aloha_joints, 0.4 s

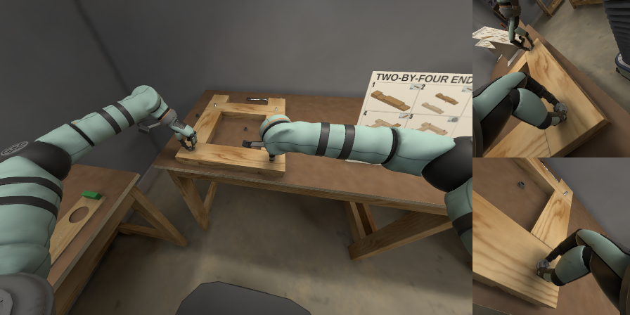R joints 95 36 -79 96 85 -104 128, 559 -24 50, -1 0 -100, 98 -21 0, 6, tips 14 26 104, 13 51 105, 6 38 53. L joints 70 66 -55 73 147 -91 -45, 562 285 51, 0 -2 -100, -4 100 -2, 7, tips 14 -23 104, 15 -48 106, 5 -38 52. Torso joints 201. Base. Camera 171 17 461, 66 15 -74, 19 -98 -3
[1.226, 1.157, -0.954, 1.266, 2.567, -1.587, -0.793, 0.09, 0.014, -0.023, 0.104, 0.015, -0.048, 0.106, 0.005, -0.038, 0.052, 1.652, 0.622, -1.381, 1.683, 1.477, -1.812, 2.240, 0.07, 0.014, 0.026, 0.104, 0.013, 0.051, 0.105, 0.006, 0.038, 0.053, 0.201, 0.000, 0.000, 0.000]

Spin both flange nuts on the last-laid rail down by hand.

[1.227, 1.155, -0.953, 1.262, 2.568, -1.591, -0.796, 0.14, 0.015, -0.020, 0.104, 0.015, -0.051, 0.107, 0.005, -0.038, 0.052, 1.652, 0.620, -1.382, 1.682, 1.476, -1.812, 2.243, 0.12, 0.014, 0.023, 0.104, 0.013, 0.054, 0.105, 0.006, 0.038, 0.053, 0.201, 0.000, 0.000, 0.000]
